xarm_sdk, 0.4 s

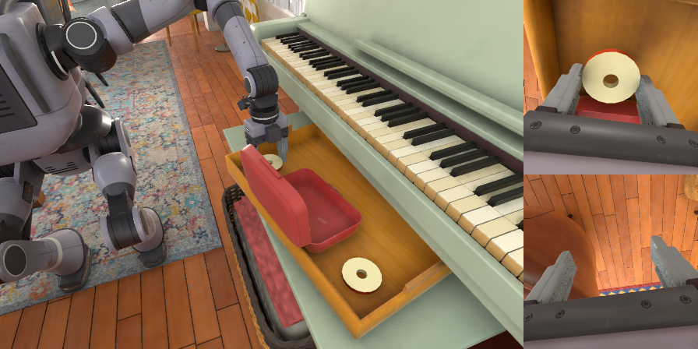R 464 0 809, 0 0 -100, 0 100 0, 94. L 241 586 538, 6 1 -100, -15 99 0, 67. Camera 819 408 1014, -73 20 -65, 31 95 -7
right.set_servo_cartesian([463.7, 0.1, 809.2, 180.0, 0.0, 180.0])
right.set_gripper_position(850)
left.set_servo_cartesian([241.1, 586.4, 538.4, -179.9, 3.6, -171.5])
left.set_gripper_position(607)

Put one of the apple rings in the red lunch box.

left.set_servo_cartesian([261.3, 590.9, 554.2, -179.9, 3.6, -171.6])
left.set_gripper_position(567)
